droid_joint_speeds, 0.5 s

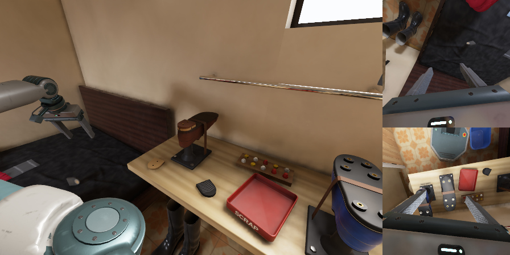R joints 153 -3 -128 59 -20 100 -135, 521 33 1170, 0 0 -100, 0 100 0, 128. L joints 71 139 -73 94 99 -70 15, 65 882 862, 22 33 -92, -84 54 0, 88. Torso joints 453. Base. Head 54 26. Camera 105 77 1210, 53 73 -44, 81 -59 0

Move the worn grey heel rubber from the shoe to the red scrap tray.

[0.00, 0.00, 0.00, 0.00, 0.00, 0.00, 0.00, 0.00, 0.37, 0.00, -0.53, -0.17, -0.38, 0.54, 0.05, 0.31, 0.000, 0.000, 0.000, 0.000, 0.00, 0.00]
